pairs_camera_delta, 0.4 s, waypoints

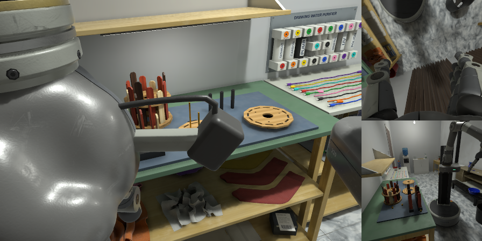R -65 133 197, 6 89 46, -9 46 -88, 152, tips 0 -92 176, 30 90 178, 0 90 178, -30 90 178. Base. Camera 521, -6 -89 -46

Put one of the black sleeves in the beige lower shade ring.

position x=+0 y=+0 z=+0 rotation rx=+0.0 ry=+0.0 rz=-0.1 | base forward=+102 left=+0 turn_left=+0.0
